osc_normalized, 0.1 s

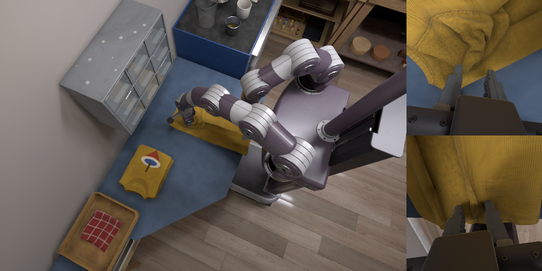R 203 -10 782, -1 21 -98, 4 -98 -21, 32. L 522 66 833, 0 0 -100, -75 66 0, 35. Base. Camera 250 462 1957, 13 -30 -94, -91 -41 0

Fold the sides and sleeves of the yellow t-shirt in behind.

[0.003, 0.018, 0.003, -0.014, 0.001, -0.001, 0.23, -0.005, 0.024, 0.032, 0.000, -0.003, 0.082, 0.19, 0.000, 0.000, 0.000]
